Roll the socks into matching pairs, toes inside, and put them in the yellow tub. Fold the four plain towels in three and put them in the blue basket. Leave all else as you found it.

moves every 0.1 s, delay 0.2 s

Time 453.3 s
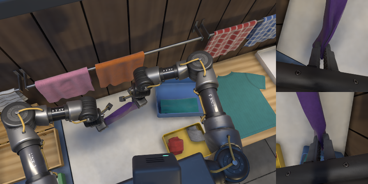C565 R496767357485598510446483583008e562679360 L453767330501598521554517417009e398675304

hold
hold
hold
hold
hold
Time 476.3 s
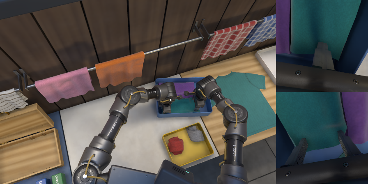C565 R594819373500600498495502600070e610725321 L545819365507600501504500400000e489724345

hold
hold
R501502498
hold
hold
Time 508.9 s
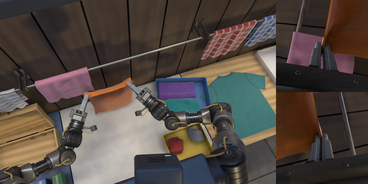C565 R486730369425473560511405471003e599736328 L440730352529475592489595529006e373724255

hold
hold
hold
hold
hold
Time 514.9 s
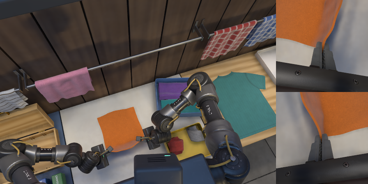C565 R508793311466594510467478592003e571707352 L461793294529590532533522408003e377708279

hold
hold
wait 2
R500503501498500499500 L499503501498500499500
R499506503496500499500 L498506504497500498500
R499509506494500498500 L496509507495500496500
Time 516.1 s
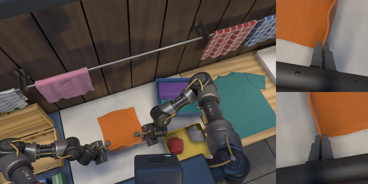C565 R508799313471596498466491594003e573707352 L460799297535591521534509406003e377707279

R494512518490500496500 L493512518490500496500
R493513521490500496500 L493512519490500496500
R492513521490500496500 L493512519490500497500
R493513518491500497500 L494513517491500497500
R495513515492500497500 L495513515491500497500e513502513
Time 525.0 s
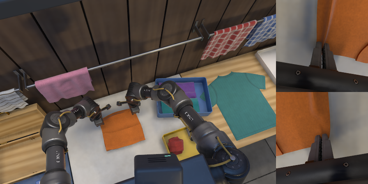C565 R491821364493600499466499594004e539711345 L442821347507600504534501406004e415708306

R503477487502500507500 L504479489506500496500
R505480486503500505500 L505481486506500498500
R507482482505500503500 L506483484506500500500
R508483478506500503500 L507485480506500502500
R509484475507499503500 L508486477507500503500
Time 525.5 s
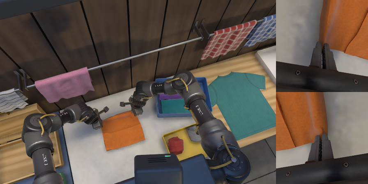C565 R493810358481598502466492594003e554703352 L444811341513598514534508406004e400701302

R510488474507499502500 L509488476508500503500
R509492474508500502500e508499501 L509492476508500503500
R509498475508500503500e506504499 L508498477508500503500
R509502475508500503500 L508502478508500503500
R509506475508500503500 L509505478508500503500
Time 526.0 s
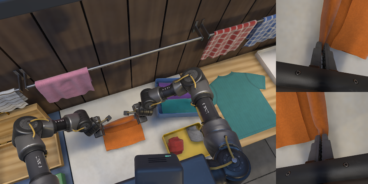C565 R497803346477596513467479592003e562701354 L448805330509596526534521408004e393699298

R509508476509500503500 L509507478508500503500e500522490
R508509478508500503500 L507509480508500503500e498526485
R507511481507500503500 L506510482508500503500e498525485
R505513484506500502500e508523490 L505511484507500503500e500522488
R506515485506500502500e512527488 L505513486506500502500e500523486
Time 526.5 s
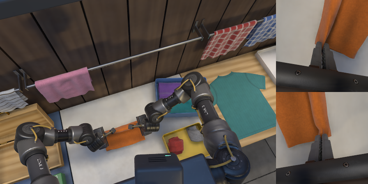C565 R502806334472592527468465588003e564708352 L452807320505592538532535412004e393708294

R505516487505500502500e511525488 L505515489505500502500e498524483
R505517488505500502500e509521489 L504516490505500502500e498523482
R503515491504500502500e506517490 L503513491504500501500e500518486
R502512493503500501500e505513492 L502510493503500501500e500512491
R501507497e502507496 L501506497e501506496
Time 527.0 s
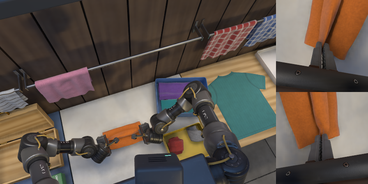C565 R504814327469588536469455584003e569721345 L455815313501588548531545416004e392721285

Re501502499 Le501502499
hold
hold
hold
R500500498497500498514 L501500498497500499514
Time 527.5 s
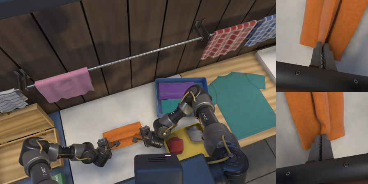C565 R505817326468587537470454583003e570723344 L455817311500587549530547417004e393723284

R501500496493501496521 L502500497492500498520
R502500495490501494500 L502500495488499498500
R502500495488501493527 L502500495486499498512
R503501494488501493500 L502501493486499497500
R503501493488501494506 L502501492486499497506
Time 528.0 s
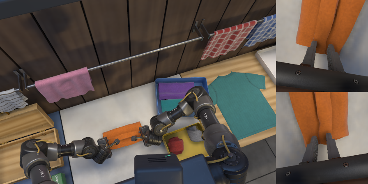C565 R505817324474592528468464588027e571724343 L456817310502592539532536412031e392724282

R504501491488501494500 L503501490487500497500
R504500490488500494504 L504501490487500497504
R504500489489500495500 L504501490489500497500
R503500490491500496500 L504500490491500497500
R503500490494500497500 L504499490493500498500
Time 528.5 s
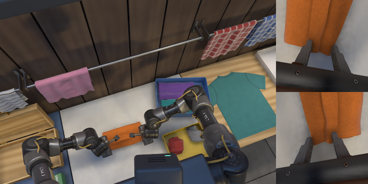C565 R507817319484599507466488593042e568723344 L457818305508598515534512407042e394723285

R503500491496500498500 L504499491495500499500
R503500490497500498500 L503499491496500500500
R504499491497500498504 L504499490497500500504
R504498491497500498500 L503499491497500500500
R503498491 L503499492
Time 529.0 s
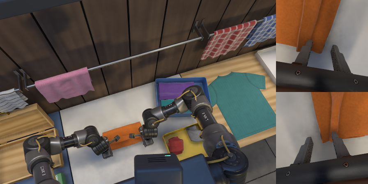C565 R509817315488599499466496594042e567724344 L459817301510599507534503406042e395723286

R502499493499500499500 L502499493498500500500
R502500494499500499500e496498501 L502499494
hold
hold
R500499500500500500503 L500500500500500500503
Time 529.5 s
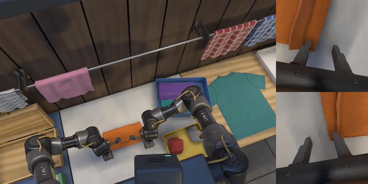C565 R510817311490599497466500594046e566724344 L460817297510599504534501406046e396724286

R500499500500500500503
R500500500500500500503 L500500500500500500495
R500500500500500500495
hold
hold
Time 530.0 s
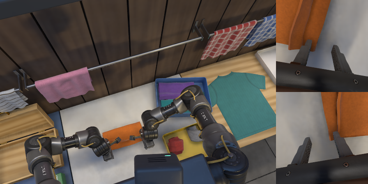C565 R510817311490599496466500594049e566723344 L460817297510599504534501406044e396724286

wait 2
R499499502 L498497505
R498499504 L496495510501500501500
R497498506 L494493517503500502500
R497497508500500499500 L493492521504500502500e500489509
R496497509 L492493523504500502500
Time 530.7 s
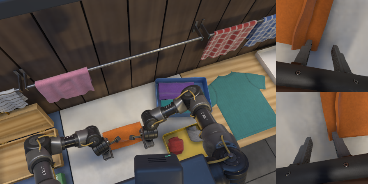C565 R510816312490599496466500594044e565723344 L459816299509599505534501406044e396723287

R496497509 L492495523505500503500
R497498509 L492497523505500504500
R497498508501500499500 L492498524506500504500
R497500508 L491499525506499504500
R496500509500500499504 L491499524507499504500
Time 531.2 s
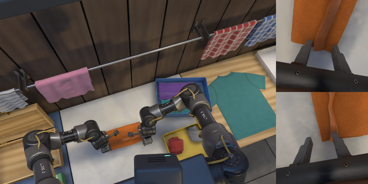C565 R508815316491600496466500594044e564721345 L456813310505599512534510406044e397719290

R496501510500500499500 L492500520506500504500
R496501509501500499500 L495501514505500503500
R497501509501500499497 L497504509504500502500
R497501508 L499507504
R497502508500500499500 L499510502501500501500
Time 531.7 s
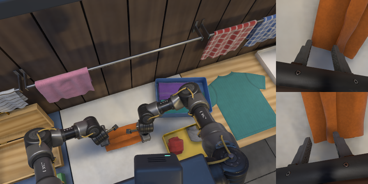C565 R506815321493600497466500594048e562720346 L452813321498598522533521408044e398718292

R497502506500500499500 L499510501501500501500
R498501505 L501506498
R499500503501500499500 L502502495
R499500502 L504500491499500499500e501500500
L504500488e501500500
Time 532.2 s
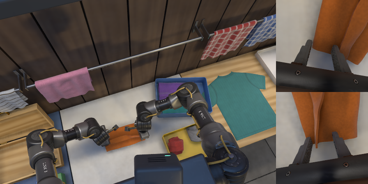C565 R505816324495600498466500594045e560719346 L451817322497597524533524409044e399720291

L505500487498500499500
L504501487497500499500
L504500488496500499500
L504500488496500499500
L505499488494500498500
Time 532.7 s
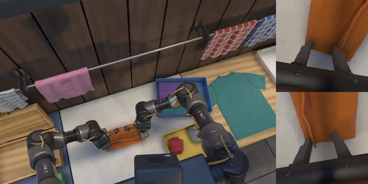C565 R504816325495600498466500594045e559719346 L453817317498598522533521408044e399721291

L505499488493500498500
L504499490494500498500
L503499492495500498500
hold
hold
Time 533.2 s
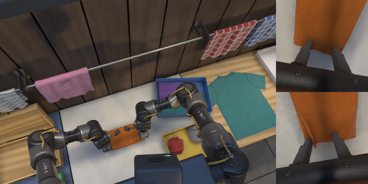C565 R504816325495600498466500594045e559719346 L456817311501599512534511407044e399721291

hold
R500503500 L500503500499500499500
R500506500 L501506500497500499505
R500509499501500501500 L501508500496500499500
R500510499502500501500 L501508500495500498500
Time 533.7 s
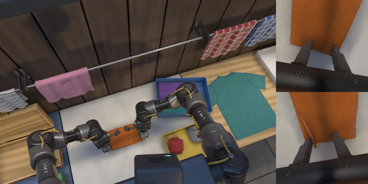C565 R504817325495600498466500594045e559719346 L456817310503600509534508406044e399721291

R500509500 L500508500496500498500
R500507500 L500507500497500499496
hold
L500502500499500500495
hold
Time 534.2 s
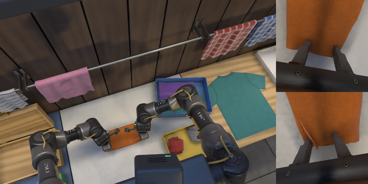C565 R504821325495600500466498594045e559722344 L456821310505600502534501406046e401722291

R500502500501500500497 L500502500500500500497
hold
hold
L500501500
R500502499500500500493 L500501500500500500493
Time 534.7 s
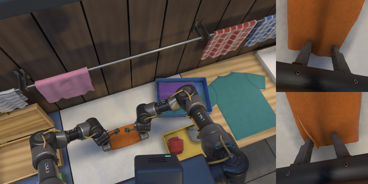C565 R504821325495600501466497594042e559722344 L456821310505600502534500406042e401723291

hold
hold
hold
R500501500499500500490 L500502500500500500490
R500501500499500500490 L500502500500500500490
hold
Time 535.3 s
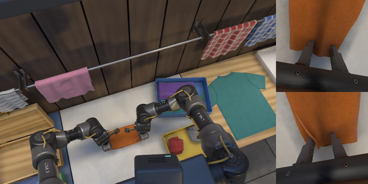C565 R504821325495600501466497594029e559722344 L456821310505600502534500406029e401723291

hold
R500501499500500500490 L500501500500500500490
R500502500500500500490 L500501500500500500490
R500502499
hold
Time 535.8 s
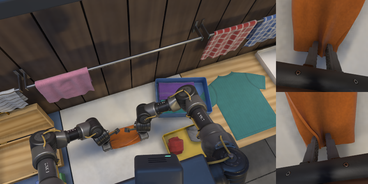C565 R504821325495600501466497594017e559722344 L456821310505600502534500406018e401722291

R500501499500500500491 L500502499500500500491
hold
hold
hold
R500501500499500500497 L500502500500500500494
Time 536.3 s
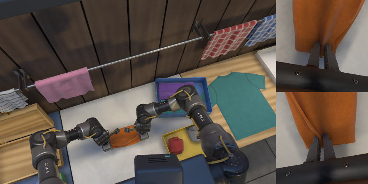C565 R504821325495600501466497594008e559722344 L456821310505600502534500406011e401723291

hold
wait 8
R500501500500500500504
hold
hold
hold
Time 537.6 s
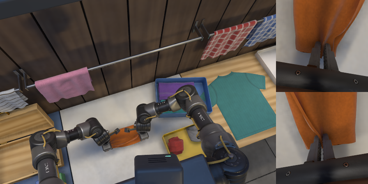C565 R504821325495600501466497594010e559722344 L456821310505600502534500406009e401723291

R500501500500500500508
hold
hold
hold
R500500500500500500511
hold
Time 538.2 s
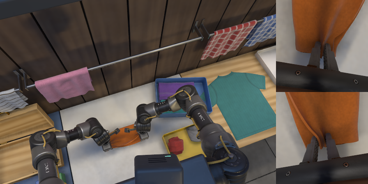C565 R504821325494600501466497594018e559722344 L456821310505600502534500406009e401723291

R500500501
hold
R500500501500500500510
hold
hold
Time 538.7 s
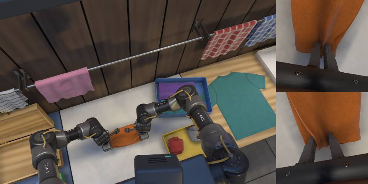C565 R504821325494600501466497594035e559722344 L456821310505600502534500406009e401723291

hold
R500501500500500500508
hold
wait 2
R500500500499500500503
hold
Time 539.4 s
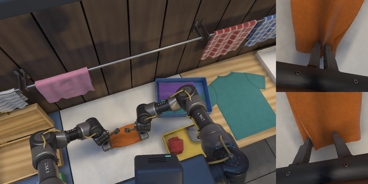C565 R504821325494600501466497594046e559722344 L456821310505600502534500406009e401723291

hold
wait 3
R500502501501500500500
R500503501
R500504500501500500500
R500504500501500501500
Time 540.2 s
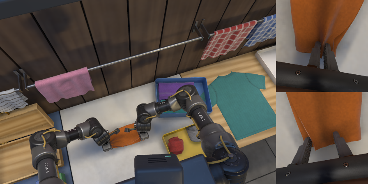C565 R504821325494600501466497594049e559722344 L456821310505600502534500406009e401723291

hold
hold
hold
R500503500500500500497
hold
hold
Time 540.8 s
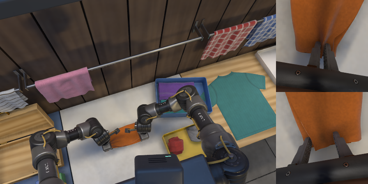C565 R504821325493600502466496594049e560723344 L456821310505600502534500406009e401723291

hold
R500502500500500499493
hold
hold
hold
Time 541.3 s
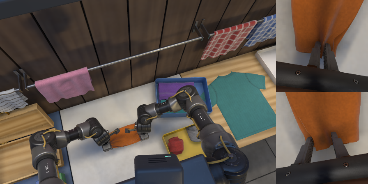C565 R504821325494600503466495594040e559723344 L456821310505600502534500406009e401723291

R500502500499500500492
hold
hold
R501503500500500500500
R501502500500500500490
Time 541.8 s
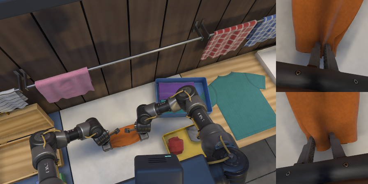C565 R504821325494600502466496594032e559723344 L456821310505600502534500406009e401723291

R501502499500500500490
hold
hold
hold
R501503500499500500490
R501502500499500500490
